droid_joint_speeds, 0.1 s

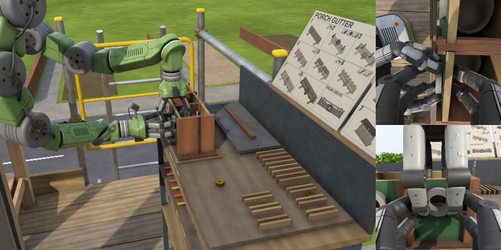R joints -38 -32 36 66 56 62 9, 509 -110 125, 98 -22 1, -22 -98 0, 32, tips 19 -24 146, 18 24 147, -18 25 146, -18 -24 146. L joints -35 25 29 49 133 130 -24, 517 -111 135, 0 0 -100, 98 -21 0, 33, tips 18 25 147, 18 -25 147, -18 -26 147, -18 24 147. Torso joints 844. Base. Camera 42 -1216 685, 39 82 -43, 90 -44 -2

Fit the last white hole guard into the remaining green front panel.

[0.00, 0.00, 0.00, 0.00, 0.00, 0.00, 0.00, 0.78, 0.000, 0.000, 0.000, 0.000, 0.000, 0.000, 0.000, 0.000, 0.000, 0.000, 0.000, 0.000, 0.00, 0.00, 0.00, 0.00, 0.00, 0.00, 0.00, 0.81, 0.000, -0.013, 0.000, 0.000, 0.013, 0.000, 0.000, 0.011, 0.000, 0.000, -0.013, 0.000, 0.000, 0.000, 0.000, 0.00]
